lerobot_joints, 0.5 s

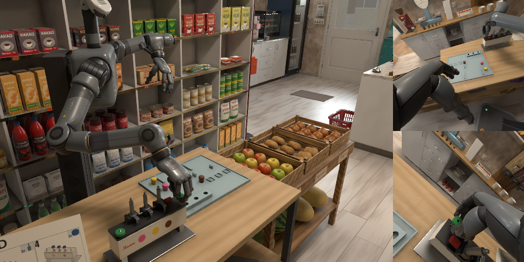R joints -28 45 31 111 31 -70 38, 354 -654 1015, 0 0 -100, 66 -75 0, 20, tips 17 28 123, 25 64 124, 6 63 124, -13 42 57. L joints 79 64 -59 127 -81 64 -136, 320 -35 1219, -37 -12 -92, -69 69 19, 96, tips 17 13 122, 29 -106 123, 6 -107 125, -18 -107 121. Torso joints 781. Base. Camera 262 -1511 1616, 16 90 -40, 99 -17 0
{"right_j1.pos": -28.2, "right_j2.pos": 44.5, "right_j3.pos": 30.7, "right_j4.pos": 110.7, "right_j5.pos": 30.8, "right_j6.pos": -69.7, "right_j7.pos": 38.0, "right_grip.pos": 20, "right_thumb_x.pos": 16.9, "right_thumb_y.pos": 27.7, "right_thumb_z.pos": 123.0, "right_index_x.pos": 25.1, "right_index_y.pos": 64.1, "right_index_z.pos": 124.1, "right_middle_x.pos": 5.6, "right_middle_y.pos": 63.3, "right_middle_z.pos": 124.2, "right_ring_x.pos": -13.5, "right_ring_y.pos": 42.0, "right_ring_z.pos": 57.1, "left_j1.pos": 79.3, "left_j2.pos": 64.3, "left_j3.pos": -58.7, "left_j4.pos": 127.2, "left_j5.pos": -81.0, "left_j6.pos": 64.5, "left_j7.pos": -135.6, "left_grip.pos": 100, "left_thumb_x.pos": 16.9, "left_thumb_y.pos": 12.6, "left_thumb_z.pos": 122.0, "left_index_x.pos": 29.1, "left_index_y.pos": -106.0, "left_index_z.pos": 123.5, "left_middle_x.pos": 5.6, "left_middle_y.pos": -106.9, "left_middle_z.pos": 124.6, "left_ring_x.pos": -18.0, "left_ring_y.pos": -107.0, "left_ring_z.pos": 121.0, "t1.pos": 781.0, "forward.pos": 0.0, "left.pos": 0.0, "turn_left.pos": 0.0}

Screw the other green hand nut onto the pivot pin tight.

{"right_j1.pos": -28.0, "right_j2.pos": 43.7, "right_j3.pos": 29.6, "right_j4.pos": 109.8, "right_j5.pos": 29.8, "right_j6.pos": -68.3, "right_j7.pos": 38.0, "right_grip.pos": 5, "right_thumb_x.pos": 18.6, "right_thumb_y.pos": 45.3, "right_thumb_z.pos": 118.0, "right_index_x.pos": 24.1, "right_index_y.pos": 55.5, "right_index_z.pos": 121.3, "right_middle_x.pos": 5.6, "right_middle_y.pos": 54.2, "right_middle_z.pos": 120.5, "right_ring_x.pos": -13.2, "right_ring_y.pos": 41.2, "right_ring_z.pos": 57.5, "left_j1.pos": 79.2, "left_j2.pos": 64.4, "left_j3.pos": -58.6, "left_j4.pos": 127.2, "left_j5.pos": -81.0, "left_j6.pos": 64.4, "left_j7.pos": -135.7, "left_grip.pos": 100, "left_thumb_x.pos": 16.8, "left_thumb_y.pos": 12.6, "left_thumb_z.pos": 122.0, "left_index_x.pos": 29.1, "left_index_y.pos": -106.0, "left_index_z.pos": 123.5, "left_middle_x.pos": 5.6, "left_middle_y.pos": -106.9, "left_middle_z.pos": 124.6, "left_ring_x.pos": -18.0, "left_ring_y.pos": -107.0, "left_ring_z.pos": 121.0, "t1.pos": 781.0, "forward.pos": 0.0, "left.pos": 0.0, "turn_left.pos": 0.0}
